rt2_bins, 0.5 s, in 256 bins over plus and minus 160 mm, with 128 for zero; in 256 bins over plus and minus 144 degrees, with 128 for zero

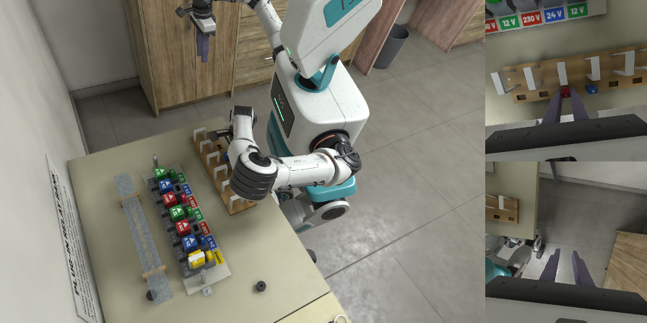R 334 -390 192, 0 0 -100, 25 -97 0, 31. L 280 45 34, 0 0 -100, 25 -97 0, 21. Base. Camera 478 678 952, -20 -57 -80, -97 21 10

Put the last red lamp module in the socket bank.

0 128 128 128 128 128 128 194 136 138 191 128 128 128 234 128 128 128
